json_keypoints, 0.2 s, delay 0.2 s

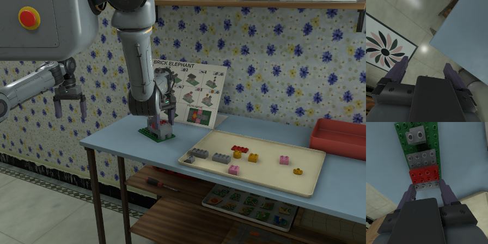R 513 -249 69, 0 0 -100, 69 -73 0, 62. L 447 125 130, 0 0 -100, 0 -100 0, 94. Base. Camera -807 -444 626, 92 8 -38, 8 -100 -1
{"right": {"points": [512.4, -249.7, 189.0, 484.4, -219.4, 69.0, 541.0, -279.2, 69.0]}, "left": {"points": [446.8, 124.8, 250.3, 446.8, 67.7, 130.4, 446.8, 181.7, 130.3]}, "base": [0.0, 0.0, 0.000]}

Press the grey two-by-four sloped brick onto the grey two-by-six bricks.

{"right": {"points": [513.4, -249.7, 188.0, 481.0, -215.7, 68.3, 544.5, -282.8, 67.7]}, "left": {"points": [445.9, 125.5, 250.8, 445.9, 68.5, 130.7, 445.9, 182.5, 130.8]}, "base": [0.0, -0.1, 0.000]}
